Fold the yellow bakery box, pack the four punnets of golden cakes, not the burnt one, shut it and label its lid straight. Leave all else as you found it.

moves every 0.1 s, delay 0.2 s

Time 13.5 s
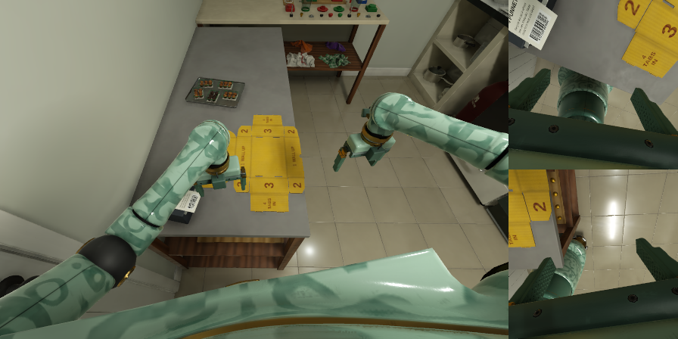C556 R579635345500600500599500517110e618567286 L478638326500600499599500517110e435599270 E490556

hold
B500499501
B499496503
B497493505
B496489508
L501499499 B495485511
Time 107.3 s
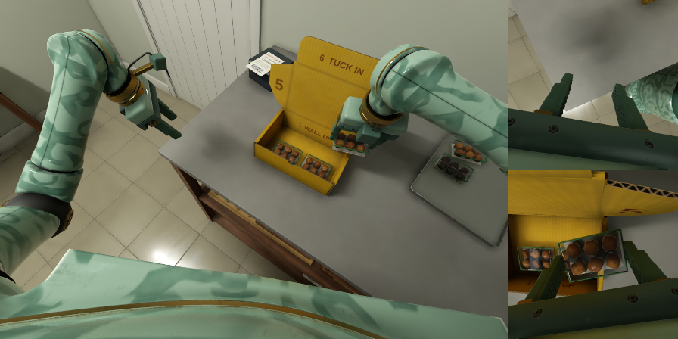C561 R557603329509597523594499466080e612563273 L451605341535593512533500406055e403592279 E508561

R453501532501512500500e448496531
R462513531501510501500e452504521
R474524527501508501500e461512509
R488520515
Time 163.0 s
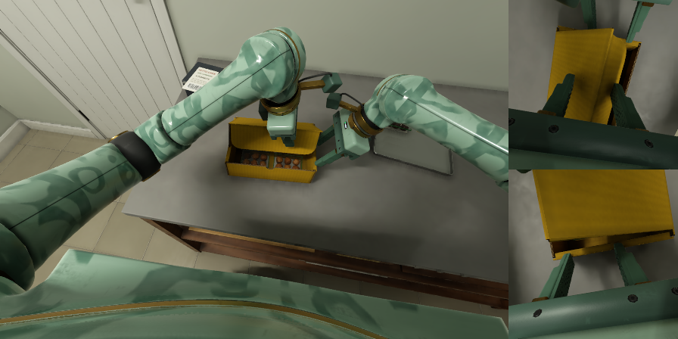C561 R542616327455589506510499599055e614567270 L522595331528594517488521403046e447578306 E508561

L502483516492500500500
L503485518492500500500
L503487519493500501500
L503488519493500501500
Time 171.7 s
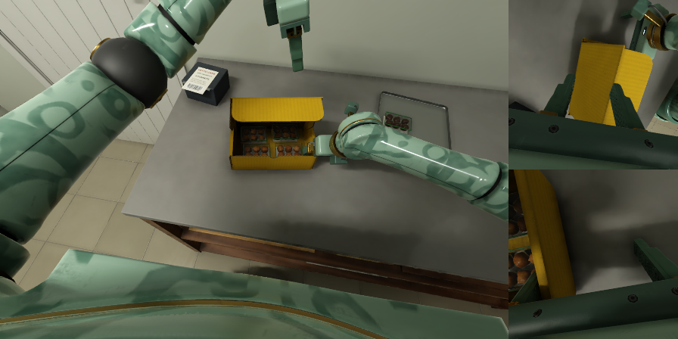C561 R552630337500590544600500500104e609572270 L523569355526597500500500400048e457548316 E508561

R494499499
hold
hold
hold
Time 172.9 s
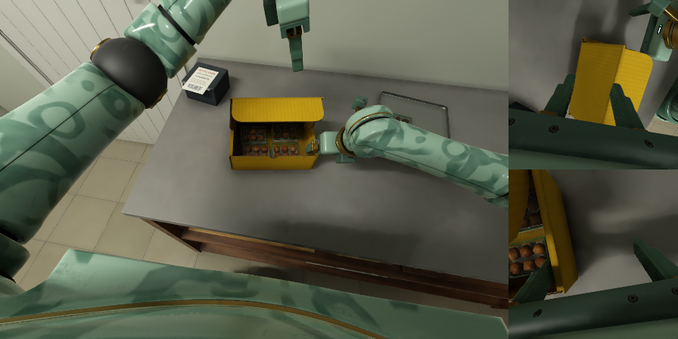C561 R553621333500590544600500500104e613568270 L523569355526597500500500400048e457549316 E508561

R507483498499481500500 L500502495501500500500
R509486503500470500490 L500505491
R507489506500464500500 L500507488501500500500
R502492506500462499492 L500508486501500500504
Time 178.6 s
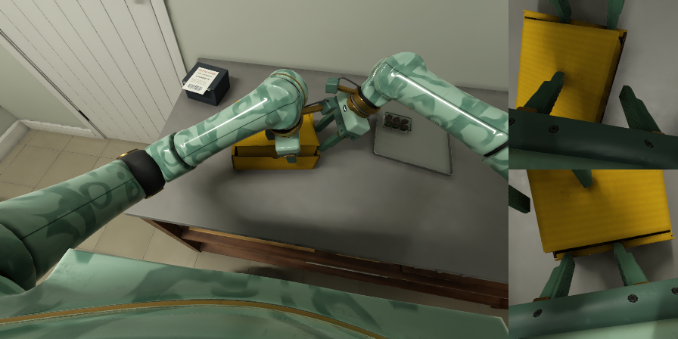C561 R545617338456590500499499600054e607564278 L525612330525594524502524403076e447588298 E508561

L500506499
L500507500498500500500e501504495
L500507500
L500507500
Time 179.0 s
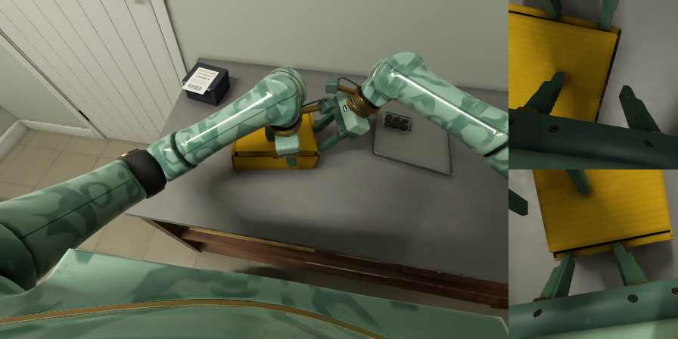C561 R545617338456590500499499600054e607564278 L525615329525595518502518402076e447589298 E508561

L500507500
L500507501
L500506501
L500507501
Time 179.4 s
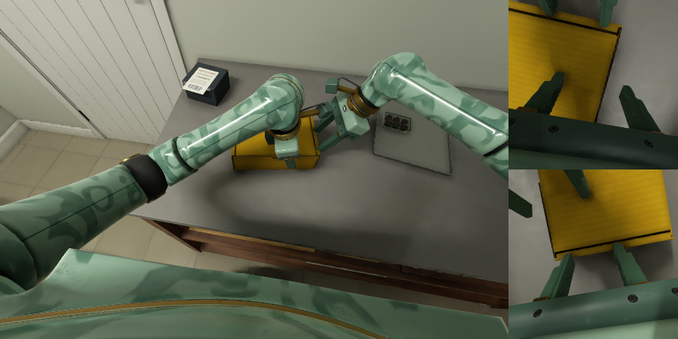C561 R545617339456590500499499600054e607564278 L525617329525595517502518402076e447590297 E508561

L500506501
R500501501500500500500 L500500501500500500500
L500500500499500500500
hold
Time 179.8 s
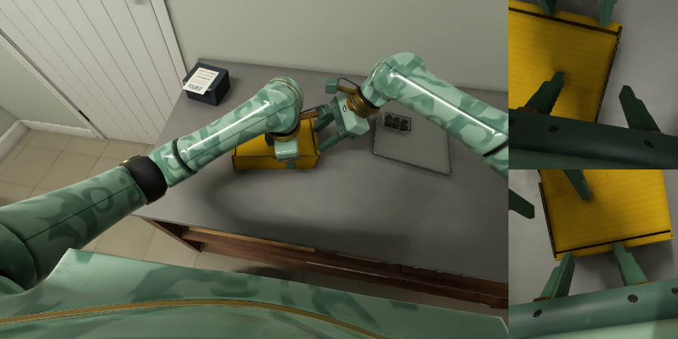C561 R545617339456590500499499600054e607564278 L525618329526595518502519402076e447590296 E508561

hold
hold
hold
R500483500 L495478503501502499496
R501467503500500500475 L487459507504504498480
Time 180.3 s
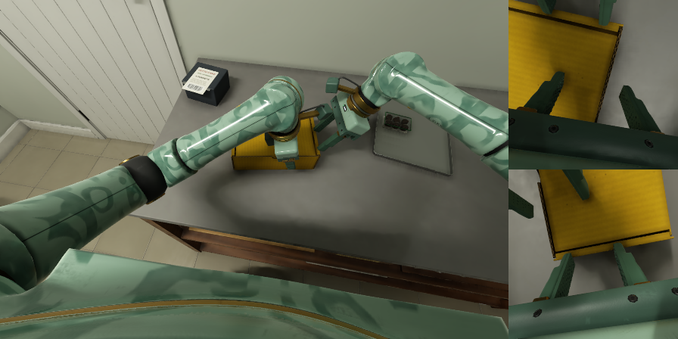C561 R545617339456590500499499600054e607564278 L525618329526595518502518402076e447590296 E508561

R503463515 L470462516511507495500
R504472526500500500460 L456479524517509492484
R505479534500500500471 L448490529520511491500e440514479
R505483535 L447493529521512491491
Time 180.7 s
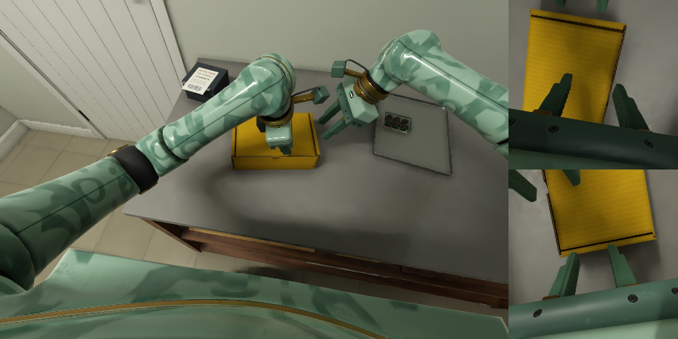C561 R546605343456590500499499600016e606557282 L516605334532591526496528404042e434588298 E508561

R504490522 L447495528521512491500
R501496508 L447495528521511491500
L447496527521511491500
L448497527521512491500e451492464
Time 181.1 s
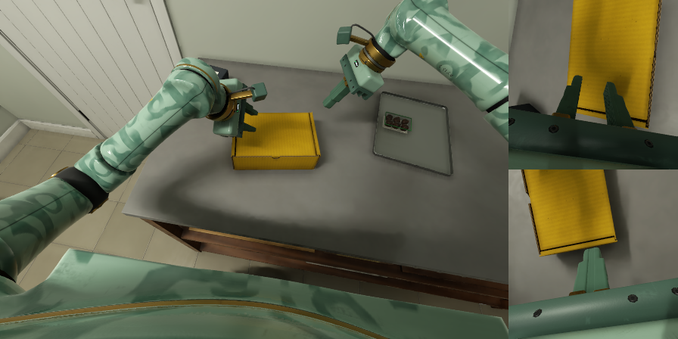C561 R548600354456590500499500600000e600553288 L498603345547578541487553416031e415591289 E508561

L448497527521512491500e458489467
L449496526521512491500e465486473
L450496525521511491500e475488480
L451497525520510491500e496505485
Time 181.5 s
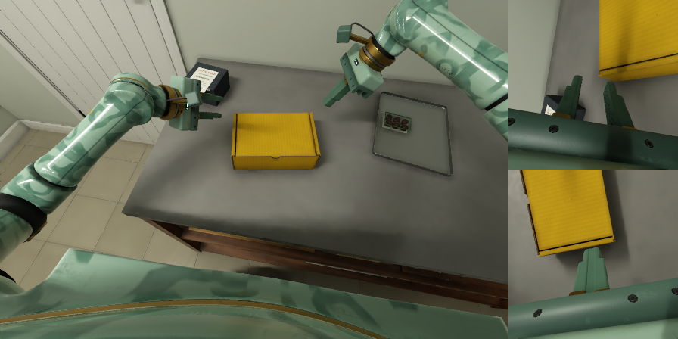C561 R548600354456590500499499600000e600553288 L476602356564556552484576438031e393588275 E508561

L455504528519510492500e518520495
L461513530518510492500e531523509
L478526532513507494500
L498539531507503497500
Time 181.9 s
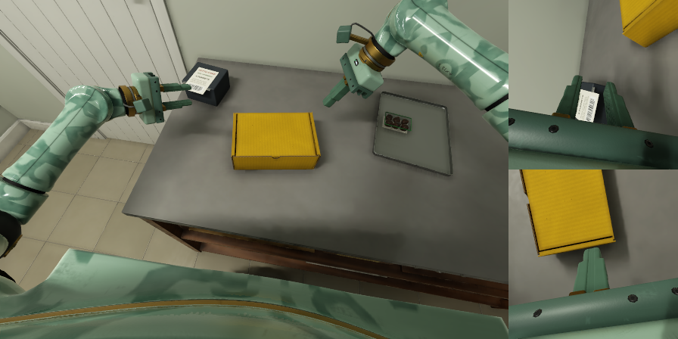C561 R548600354456590500499499600000e600553288 L452602370580529553488594467031e394591271 E508561

L509532521
hold
hold
hold
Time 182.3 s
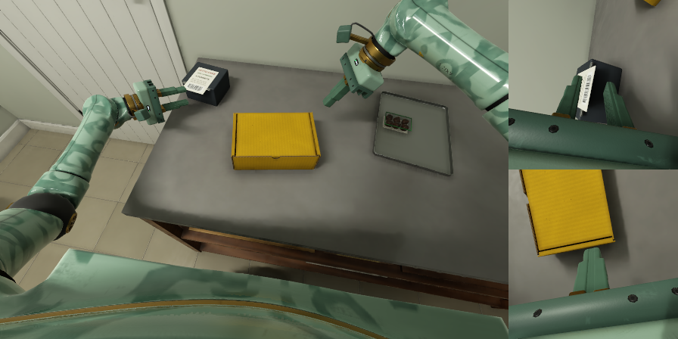C561 R548600354456590500499499600000e600553287 L450614379583520552491597476031e405593279 E508561

hold
L501500500
L501500502
L502502507
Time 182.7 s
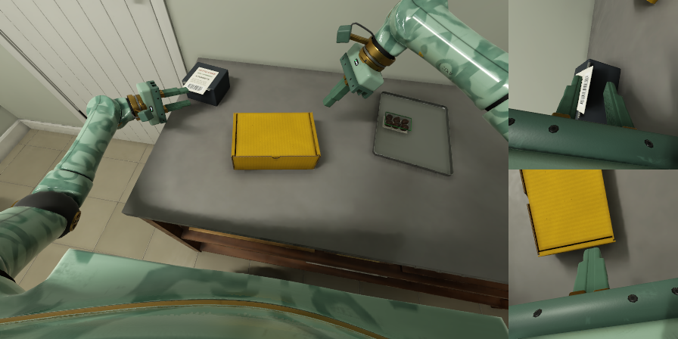C561 R548600354456590500499499600000e600553288 L450615380583521552490597476031e406594279 E508561

L504503513
L505502515
L505500515
L506499514
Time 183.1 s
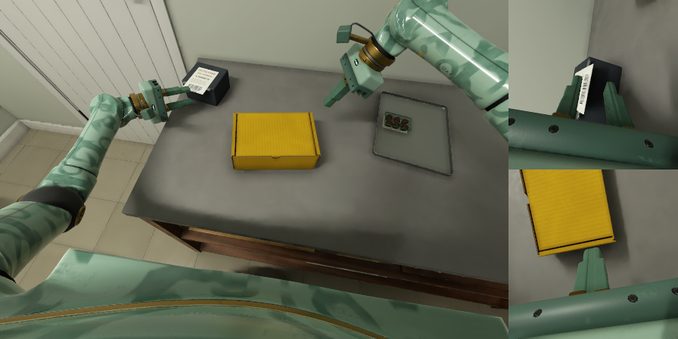C561 R548600354456590500499499600000e600553288 L451616384583521552490597476031e409592285 E508561

L505498513500500500483
L503496507
L501495501500500501481
L499494499
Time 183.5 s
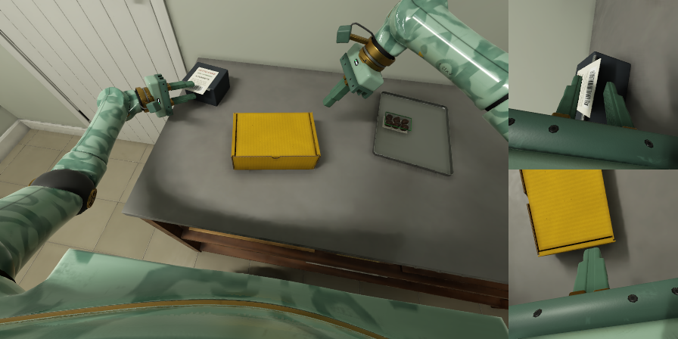C561 R548600354456590500499499600000e600553288 L453616389583521552491597476019e413590290 E508561

L499497498
hold
hold
L500499500
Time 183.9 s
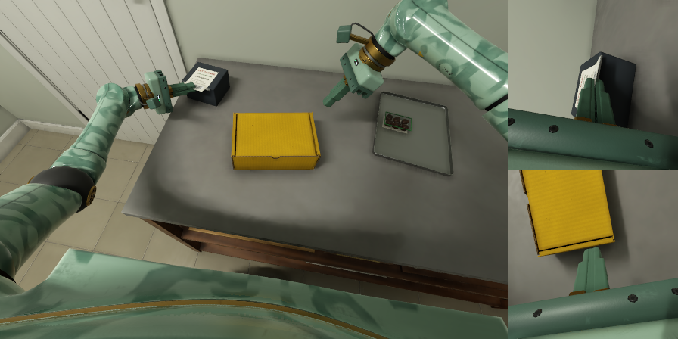C561 R548600354456590500499499600000e600553288 L454614389583522552490597476000e412589290 E508561

hold
hold
hold
Le497497500
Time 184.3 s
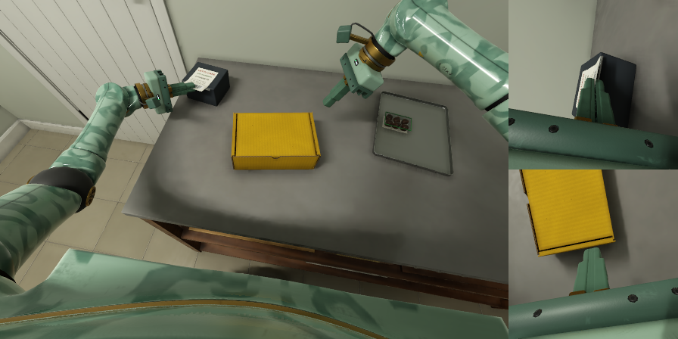C561 R548600354456590500499499600000e600553288 L454614389583522551490596476000e412589290 E508561

L500499500e493495501
Le489493501
Le488492502
L500494500
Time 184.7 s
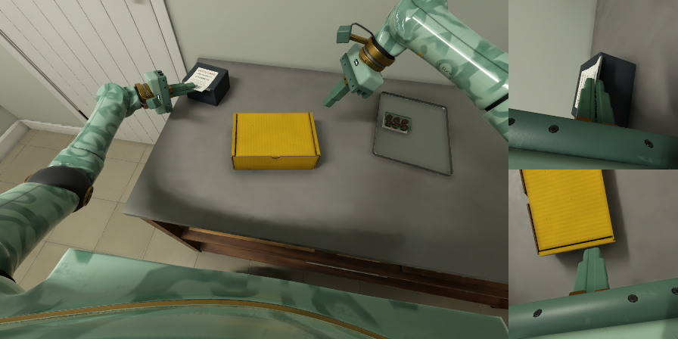C561 R548600354456590500499499600000e600553288 L454614389583522551490596475000e409588290 E508561

L501480498e485493497
L503465496500499500500
L512465486500497500500
L522476477500496500500
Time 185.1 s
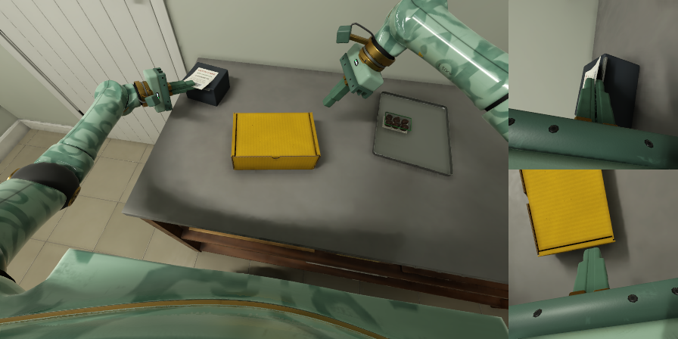C561 R548600354456590500499499600000e600553288 L454610389583522552490596476000e405585290 E508561

L528488470500495500500
L531495468500494499500
L532498467500493499500e480494483
L531499468500493500500e480487491
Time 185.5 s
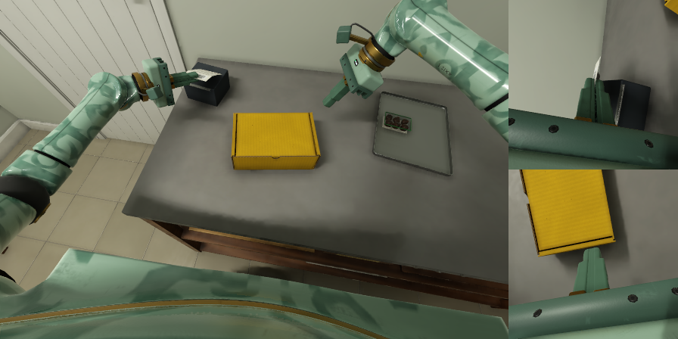C561 R548600354456590500499499600000e600553288 L461600382579522556491596475000e396585282 E508561

L527499471501495500500
L524498475501496499500
L523498477500496499500
L525499474500495500500
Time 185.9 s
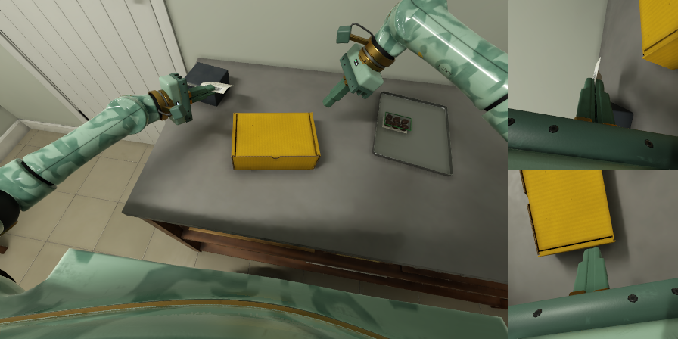C561 R548600354456590500499499600000e600553288 L474600369574522564493596474000e389582276 E508561

L528499470500493500500
L529500468500492500500
L529500468501493500500
L530499468501493500500e554528459
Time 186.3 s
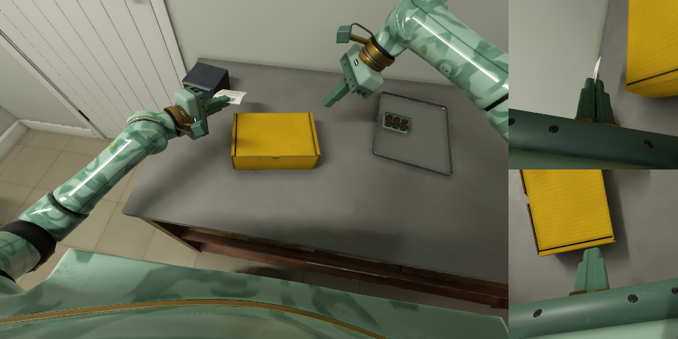C561 R548600354456590500499499600000e600553288 L485599357569522569496596474000e401598264 E508561

L531499468500493500500
L533501470500493500500
L535505475500494500500
L538511487500496500500
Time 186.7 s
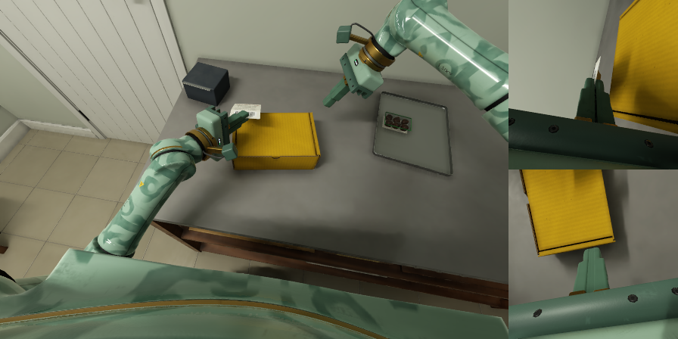C561 R548600354456590500499499600000e600553288 L497599343562521576499597474000e423611247 E508561

R500500500 L538516498
L525511502
L509504501
hold
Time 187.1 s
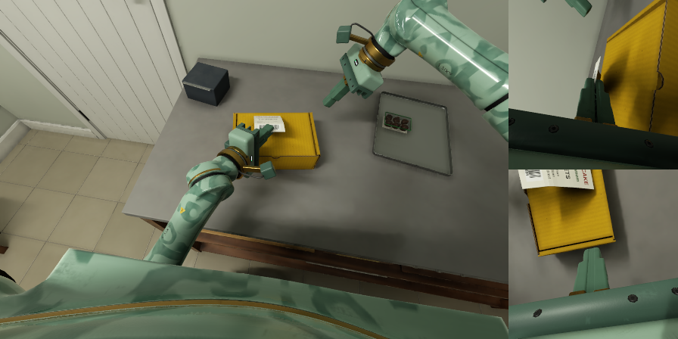C561 R548600354456590500499499600000e599553288 L514604337557521579500596474000e444612237 E508561

hold
hold
hold
R485502499 L500503499
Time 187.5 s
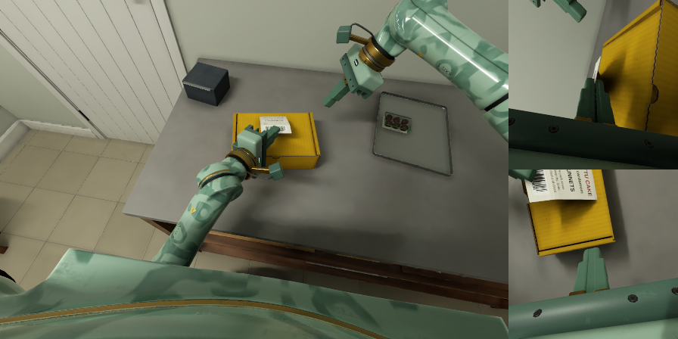C561 R548600354456590500499499600000e600553288 L515604338557521579500597474000e444612237 E508561

R470506499500500499500 L500506499
R463508499 L500508498
R464507499 L499507498
R464506498 L500507497
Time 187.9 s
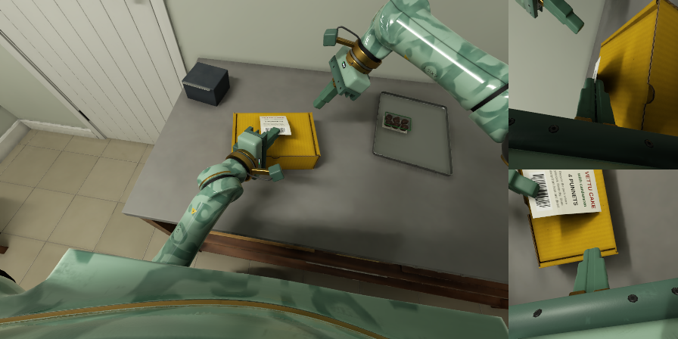C561 R538602354457590500499499600000e595555290 L515606337557521579500596474000e443612236 E508561

R464507498500500499500 L500508497
R464509499 L500508497
R466512499 L500507498
R471519499 L500507497
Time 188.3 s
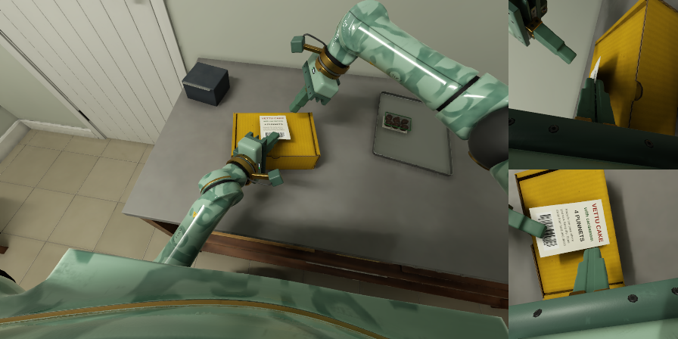C561 R525605354458591500499500600000e588556293 L515609336557521579500597474000e443612235 E508561

R477524499500501500500 L500507497
R486520499
R495513500500500500500
R500508500
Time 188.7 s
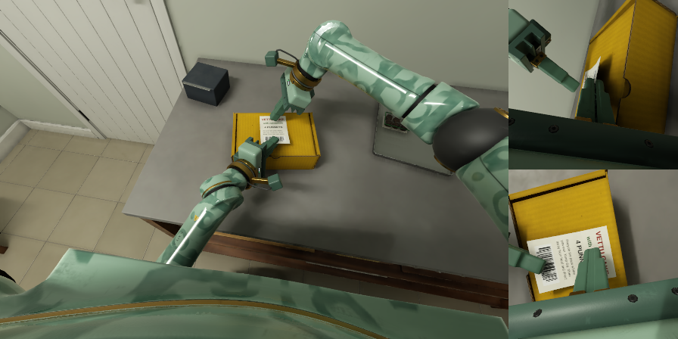C561 R513614354458591500500500600000e577561295 L515613335557521579500597474000e442612234 E508561

R501507500
hold
hold
hold
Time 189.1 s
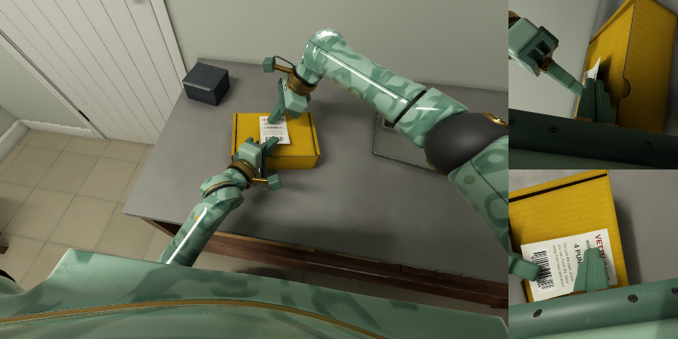C561 R513616354458591500499500600000e577562295 L515613336557521579500597474000e442612235 E508561

L500498499500500500514
L500496499e504500496
Le504500496
L500498498
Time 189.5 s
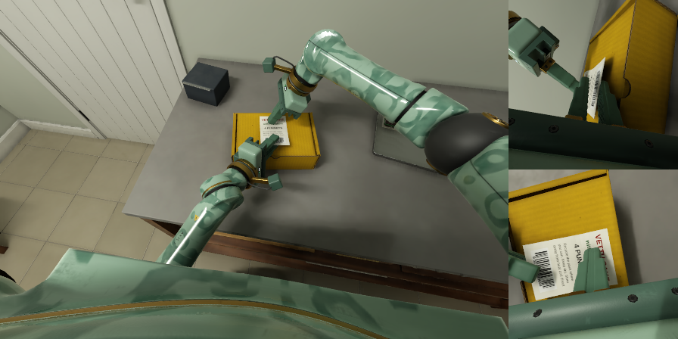C561 R513616354458591500499500600000e577562295 L515612336557521579500597474014e442612235 E508561

hold
L499500499
L491500490
L482498481
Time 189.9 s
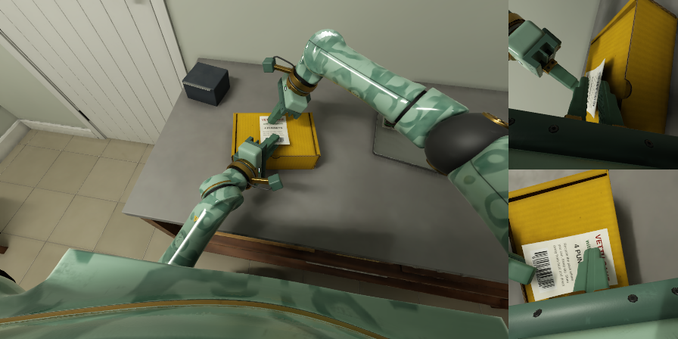C561 R513616354458591500499500600000e577562295 L515611335557521579500597474014e443612233 E508561

L474494480
R501504499 L469490485
R500497498 L466486491
R500491495 L464485494
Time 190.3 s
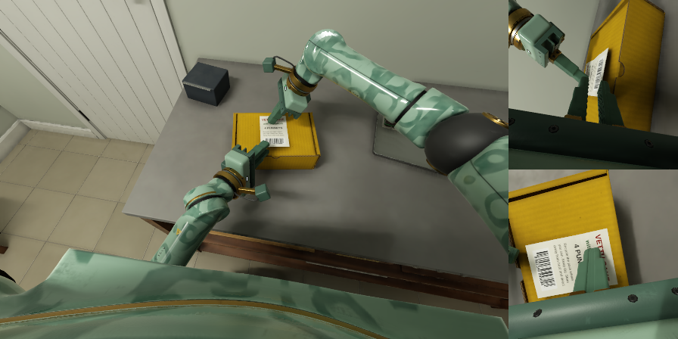C561 R513616354458591500499500600000e577562295 L507610328557521579500596474014e436611228 E508561

R500489487 L464484498
R501493479e519497495 L464485501
R501502479 L464486506
R501508484 L464486509e465489509
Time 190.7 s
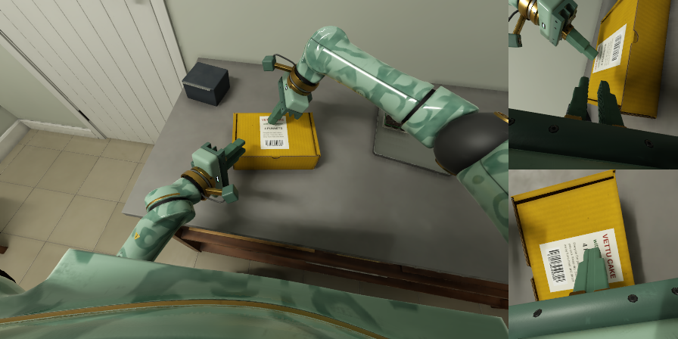C561 R513613349458591500500500600000e582561294 L490603327557522579500596474014e417608226 E508561

R500512490 L464487510
R500511496 L464487510
L464487510
R500504499 L464487510
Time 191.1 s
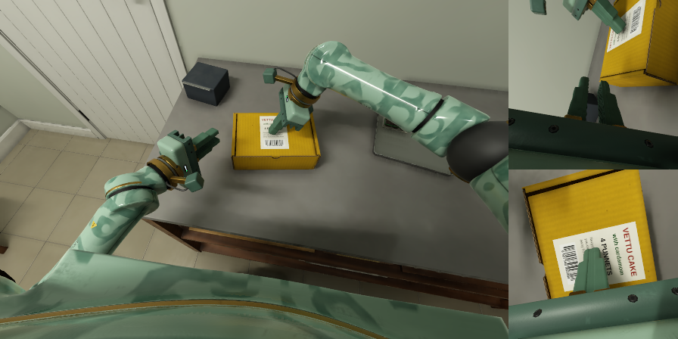C561 R513616344458591500500500600000e585563292 L476598330557522579500596474014e405604229 E508561

R500497497 L464487510
R500491493 L467488509
R500489486 L479492506
R501494479
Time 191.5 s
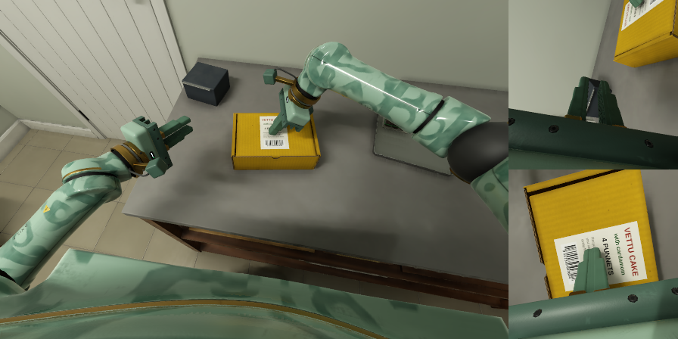C561 R513615344458591500499500600000e585563291 L461592334557522579500596474014e388593233 E508561

R501503480
R501508485
R500511491
R500510496
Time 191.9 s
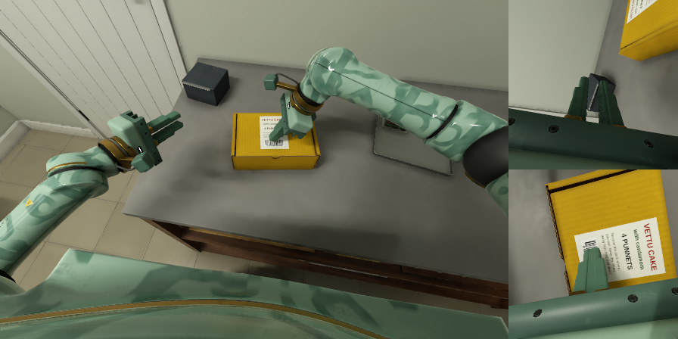C561 R513614336458591500500500600000e591563289 L457591335557521579500596474014e383588234 E508561

R500506499
hold
hold
R505487499499500500510 L500500500500500500523
R513470498499500500514 L500499500500500500540
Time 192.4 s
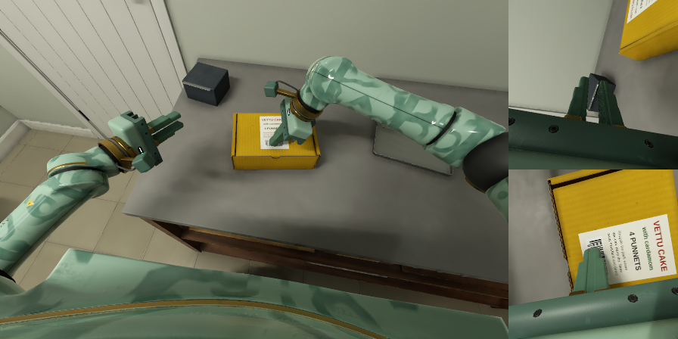C561 R513616335457591500500500600000e591565289 L457591335557521579500597474014e383588234 E508561

R528466498 L500499500500500500537
R541476496500500500512 L500499499
R547483496
R549487496500499500511
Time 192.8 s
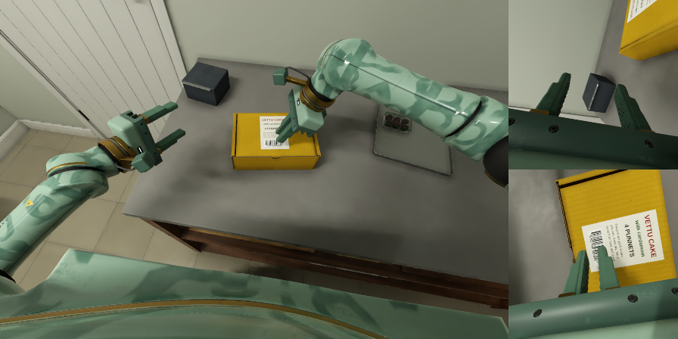C561 R519607334458591500500500600014e597559288 L457591335557521579500596474060e383588234 E508561

R549487496
R549488495500500500512
R549488495
R549488495499500500511
